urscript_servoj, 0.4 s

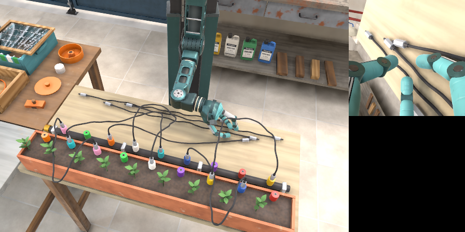R joints 14 -5 87 90 -84 83, 412 144 40, 26 71 -65, -23 -61 -76, 30, tips 0 -23 153, 20 12 153, -20 12 153. Torso joints 715. Base. Camera 1106 -78 982, -63 0 -78, 0 100 0
servoj([0.2465, -0.0790, 1.5154, 1.5748, -1.4600, 1.4463])
rq_move(204)
set_thumb([0.000, -0.023, 0.153])
set_index([0.020, 0.012, 0.153])
set_middle([-0.020, 0.012, 0.153])
set_torso([0.715])
set_base([0.000, 0.000, 0.0000])

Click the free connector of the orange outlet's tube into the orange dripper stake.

servoj([0.2198, -0.0486, 1.4880, 1.5763, -1.4302, 1.4407])
set_index([0.020, 0.011, 0.153])
set_middle([-0.020, 0.011, 0.153])
set_base([0.000, 0.000, -0.0004])
